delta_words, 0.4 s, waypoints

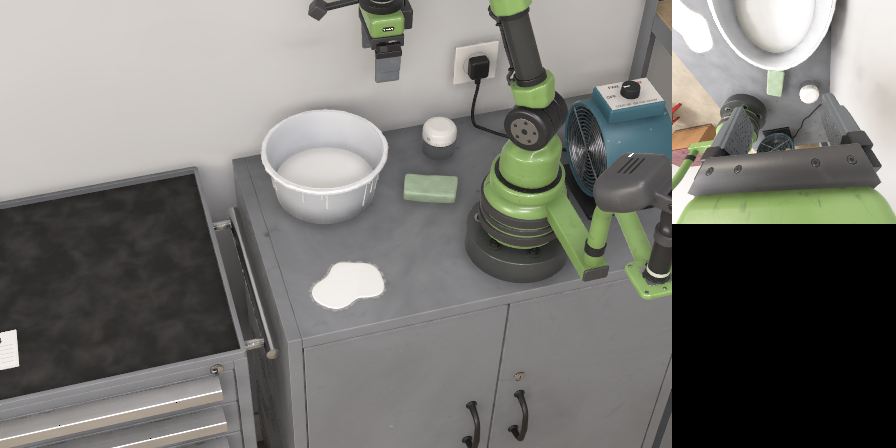R 60 1069 1455, 0 100 0, -20 0 98, 85. Camera 1347, -1 71 71, 100 1 0

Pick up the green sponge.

R right 50 down 98 near 15 cw 10 close 6
